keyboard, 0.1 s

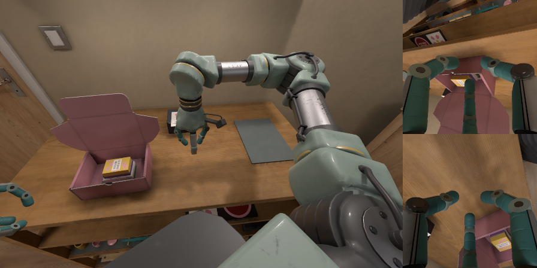R -30 380 367, 0 100 -1, -79 -1 -61, 38, tips 0 -27 147, 23 13 147, -23 13 146. L -421 377 139, 33 91 25, -89 39 -25, 38, tips 0 27 147, 23 -13 146, -23 -14 147. Base. Head -33 42. Camera 529, 0 67 74, 100 0 0

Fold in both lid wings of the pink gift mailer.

R> a1 s1 L> a1 s1 B 2 23 -2.2
